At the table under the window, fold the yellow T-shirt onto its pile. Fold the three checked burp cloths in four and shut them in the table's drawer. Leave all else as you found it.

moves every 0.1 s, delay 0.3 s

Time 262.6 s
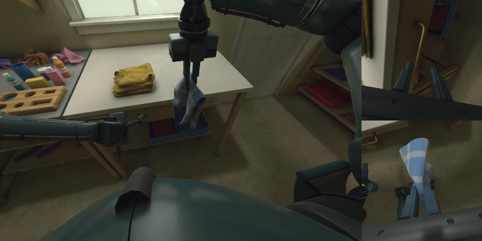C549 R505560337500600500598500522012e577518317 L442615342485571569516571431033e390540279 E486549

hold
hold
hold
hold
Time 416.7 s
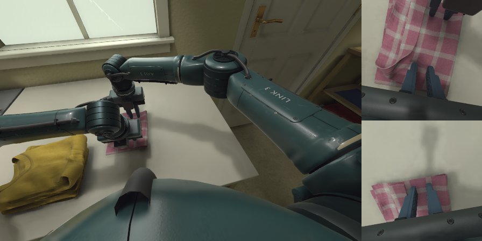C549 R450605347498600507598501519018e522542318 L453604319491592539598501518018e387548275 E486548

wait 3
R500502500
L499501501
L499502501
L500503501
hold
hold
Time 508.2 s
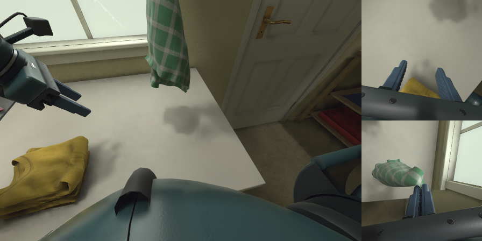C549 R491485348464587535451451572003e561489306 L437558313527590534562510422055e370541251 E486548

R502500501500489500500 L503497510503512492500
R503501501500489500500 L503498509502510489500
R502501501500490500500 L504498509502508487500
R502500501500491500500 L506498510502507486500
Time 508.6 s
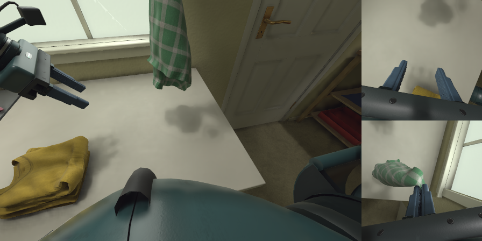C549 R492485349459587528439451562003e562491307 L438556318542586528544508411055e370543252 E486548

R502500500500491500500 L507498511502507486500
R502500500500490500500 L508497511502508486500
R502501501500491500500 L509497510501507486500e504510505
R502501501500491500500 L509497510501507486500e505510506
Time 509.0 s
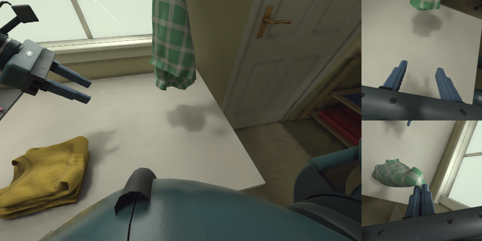C549 R493486349455587522431451553003e562492308 L440555322560576524533503406055e371547252 E486548

R502500501500491500500 L510498510502507486500e507512509
R502500501500490500500 L511497511502507486500
R502500501500490500500 L512497511502507486500
R502500500500491500500 L512497511501507486500
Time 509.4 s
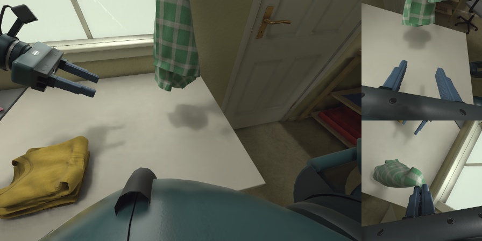C549 R493486349452586515424451543003e561493309 L444553326577562518523499403055e373552255 E486548

R502500500500491500500 L513497510501507486500
R501500501500491500500 L513496510502507485500
R501500501500491500500 L514497510502507485500
R501501500500491500500 L514497510501507486500
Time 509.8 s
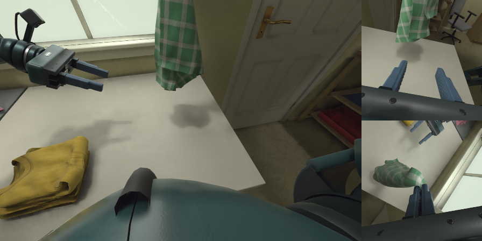C549 R494486350450586508419451532003e559494309 L449552331589544510512498401055e377558260 E486548

R502501500500491499500 L513497509501507488500
R502500500500492499500 L511497508501506489500
R501499500500495500500 L509498506501504492500
R500500500501496500500 L507499504501502494500
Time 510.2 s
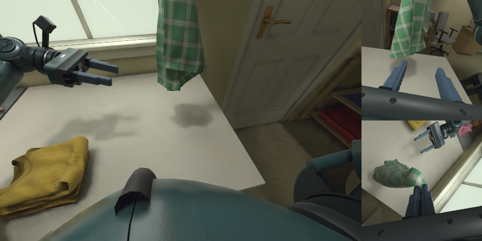C549 R495486350450586502416450521003e556494309 L454551335597524500501498400055e384565266 E486548

hold
hold
L499499500500500500500
hold
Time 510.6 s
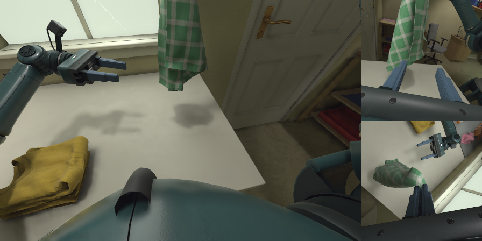C549 R495486350450587497414451513003e554493309 L458550337599511494494500400055e390568271 E486548

hold
hold
hold
hold
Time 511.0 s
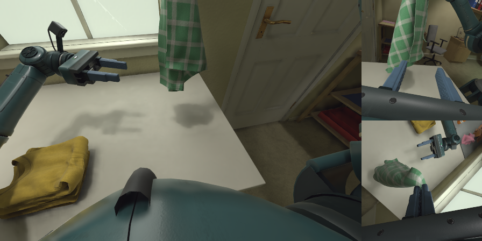C549 R495486350450587497414451512003e554493309 L458550338599510494494500400055e390568271 E486548

hold
hold
hold
R501500500
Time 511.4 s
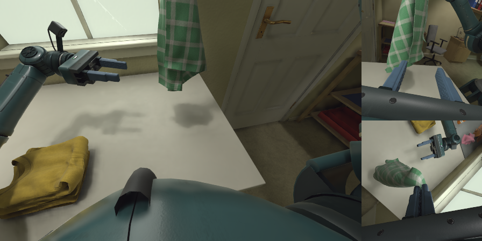C549 R495486350450587497414451512003e554493309 L458550338599511494494500400055e390568271 E486548

hold
hold
hold
hold
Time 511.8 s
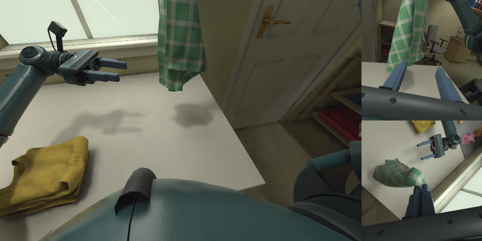C549 R496486350450587498414451512003e554493309 L458550338599511494494500400055e390568271 E486548

hold
hold
hold
hold
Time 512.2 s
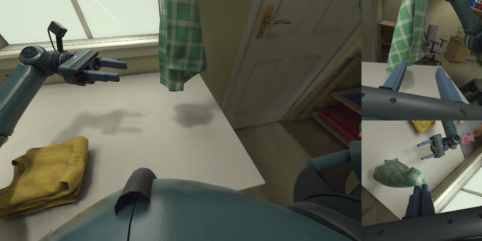C549 R496486350450587497414451512003e554493309 L458550338599511494494500400055e390568271 E486548

L506499499500501500468
L512498498e502498503
L519497498500502500500e504498505
L522496497500502500500e506499507
L525496497500502500500e508501507
L524496497500502500500e508500507
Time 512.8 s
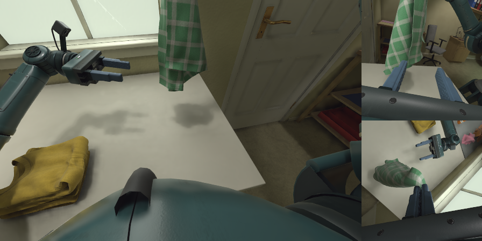C549 R496486350450587497414451512003e554493309 L463549337599511492492500400054e391568272 E486548

L525497497500502500500
L524496498500502500500
L522496498
L518497498500501500500
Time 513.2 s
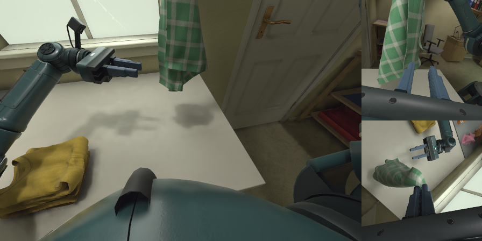C549 R496486350450587498414451512003e554493309 L472547336599511489489500401024e394568274 E486548

L514498498500501500500
L510498499
L505499499
hold
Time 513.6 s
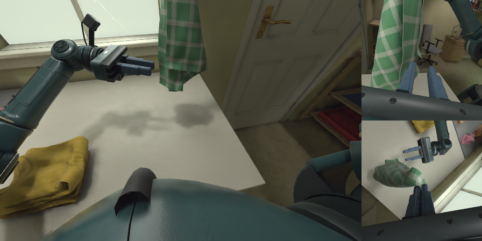C549 R496486350450587497414451512003e554493309 L481546335599511487487500401023e398568277 E486548

hold
L500500500500501499500
hold
hold
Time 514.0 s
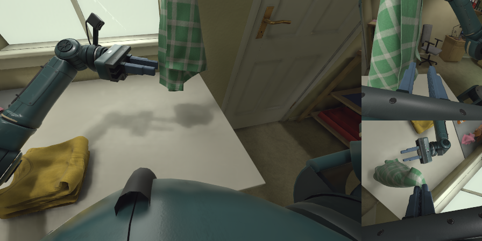C549 R496486350450587497414451512003e554493309 L483546334599511487487500401023e399568278 E486548

hold
L502500501
L505501501499499501500
L508501500
L510500499
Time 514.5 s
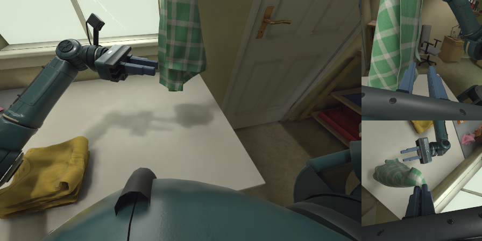C549 R496486350450587497414451512003e554493309 L483546334599510486486500401023e399568278 E486548

L511500499
L512500499
L513500499
L513500498e502497503
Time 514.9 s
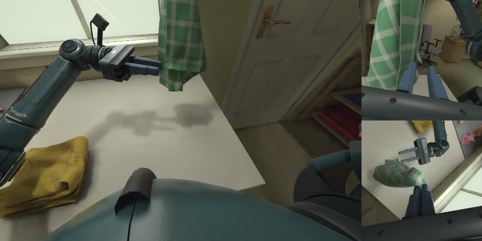C549 R496486350450587497414451512003e554493309 L486546334599511487487499401023e400569279 E486548

L510499499e501497502
L506497500
L504495501
L502493502
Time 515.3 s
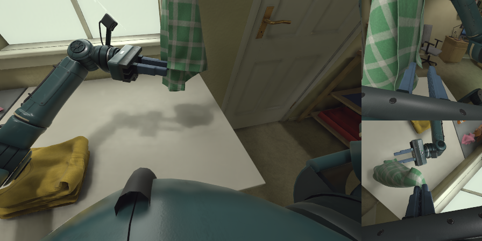C549 R496486350450587497414451512003e554493309 L491546334599511487487499401023e402568280 E486548

L501492502
L500494501
L500497500
L500499500
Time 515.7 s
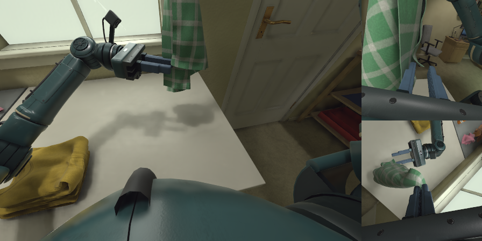C549 R496486350450587497414451512003e554493309 L493544334599511487487499401023e403567281 E486548

hold
hold
hold
hold
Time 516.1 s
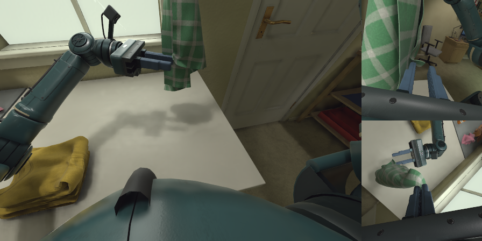C549 R496486350450587497414451512003e554493309 L493542334599511487487499401023e403566282 E486548

hold
hold
hold
hold
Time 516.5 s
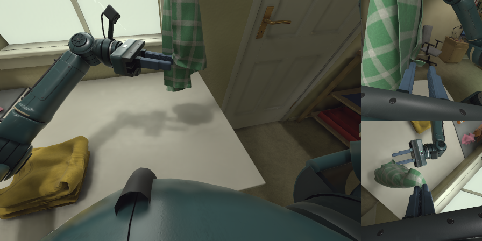C549 R496486350450587497414451512003e554493309 L493542334599511487487499401023e403566282 E486548

hold
hold
hold
hold
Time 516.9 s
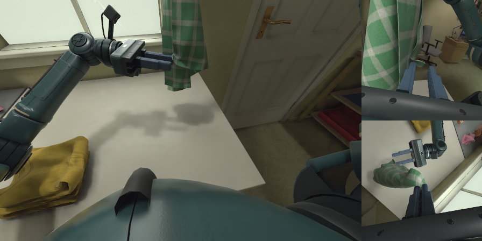C549 R496486350450587497414451512003e554493309 L493542334599511487487499401023e403566282 E486548

hold
hold
hold
hold
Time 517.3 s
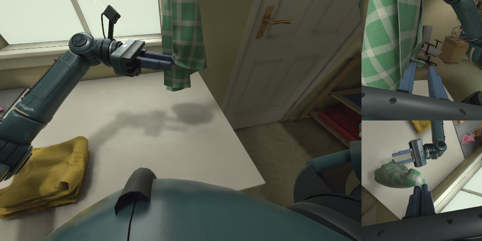C549 R496486350450587497414451512003e554493309 L493542334599511487487499401023e403566282 E486548

hold
hold
hold
hold
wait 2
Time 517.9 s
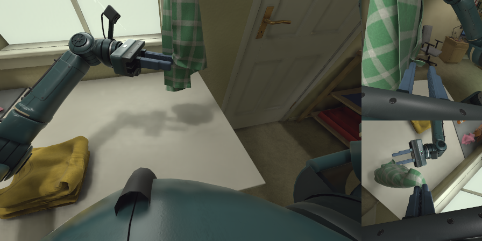C549 R496486350450587497414451512003e554493309 L493542334599511487487499401023e403566282 E486548

hold
hold
hold
hold
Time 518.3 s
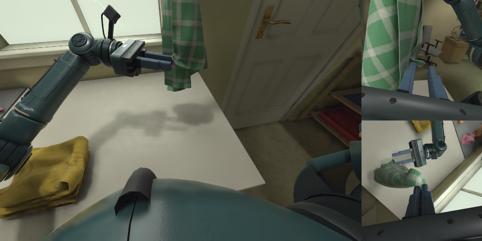C549 R496486350450587497414451512003e554493309 L493542334599511487487499401023e403566282 E486548

hold
L500502500
L500505501
L500508501
L500510500
L500509500501500500500
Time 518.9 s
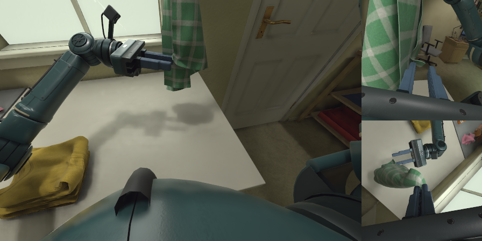C549 R496486350450587497414451512003e554493309 L493543334599511487487499401023e403567282 E486548

L500508501
L500506501
L500505500
hold
